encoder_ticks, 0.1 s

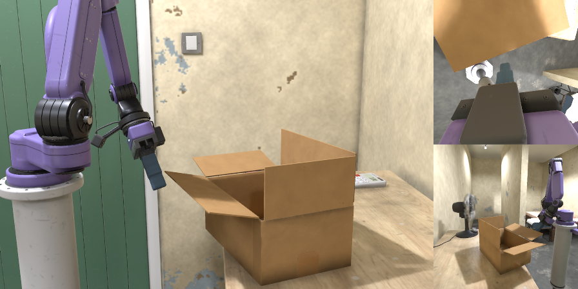R joints 48 -121 17 144 -42 43 92, 233 33 159, 36 -37 -86, 21 -86 46, 0. Camera 349 -915 450, 1 98 -22, 100 -1 -1
2597,674,2245,3687,1575,2535,3096,0

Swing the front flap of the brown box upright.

2630,638,2329,3685,1396,2493,3310,0
